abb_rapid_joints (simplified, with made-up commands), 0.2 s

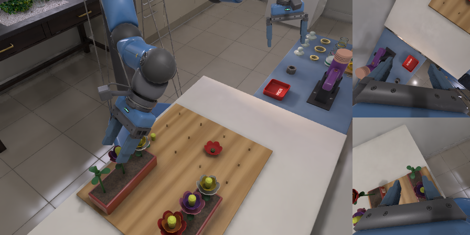R joints 32 25 89 -36 -99 -117, 461 -608 209, -16 -59 -79, -96 27 0, 57. L joints -17 33 91 0 -106 131, 632 42 253, 29 -10 -95, -89 -40 -23, 94. Torso joints 742. Base. Camera 806 -846 711, -41 58 -71, 81 58 0
T_ROB_R: MoveAbsJ [32.1,25.0,88.7,-36.3,-99.3,-117.0], v10, fine, tool0;
T_ROB_R: g_MoveTo 57.0;
T_ROB_L: MoveAbsJ [-17.3,32.6,91.4,0.5,-106.4,130.5], v10, fine, tool0;
T_ROB_L: g_MoveTo 94.0;
Set_torso [741.5];
Set_base [0.0,0.0,0.0];

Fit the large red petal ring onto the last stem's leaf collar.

T_ROB_R: MoveAbsJ [28.6,21.0,93.0,-34.3,-96.7,-120.8], v300, fine, tool0;
T_ROB_R: g_MoveTo 66.3;
T_ROB_L: MoveAbsJ [-17.3,32.6,91.4,0.4,-106.4,130.5], v10, fine, tool0;
Set_base [-0.1,-0.1,0.0];
